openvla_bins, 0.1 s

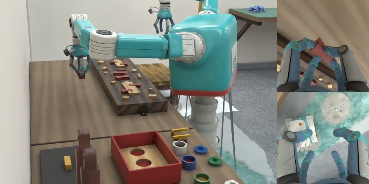R 146 -348 2088, -1 93 36, 95 -10 29, 60, tips 0 -36 123, 36 0 123, 0 37 123, -37 0 124. L -249 -88 1584, -2 93 36, -96 8 -26, 8, tips 0 11 122, 27 0 122, 0 -11 122, -26 0 122. Base. Camera 599, 3 -93 -36

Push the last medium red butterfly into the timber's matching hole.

128 128 128 128 128 128 121 128 128 128 128 128 128 128 128 128 128 128 128 137 124 139 127 152 137 0 128 128 128 128 128 128 128 128 128 128 128 128 128 128 128
